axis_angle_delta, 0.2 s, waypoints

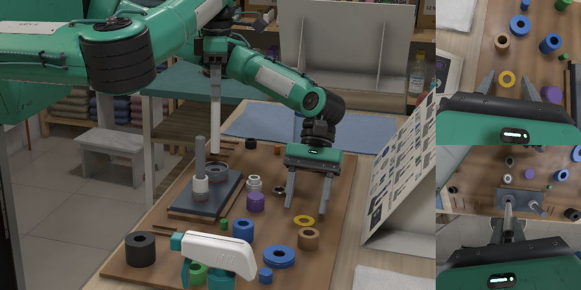R 511 48 240, 0 -1 -100, 26 -96 1, 19. L 729 -49 49, -3 -57 -82, -100 6 0, 58. Base. Camera 859 -1105 619, -26 88 -39, 96 29 1

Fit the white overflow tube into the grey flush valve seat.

right position: -0.1 0.1 -2.9; rotation: 0.05 0.26 -0.97 1.3; gripper: 0.0
left position: 0.0 -0.2 0.0; rotation: -0.51 0.57 -0.65 0.4
base: 0.1 0.0 0.0
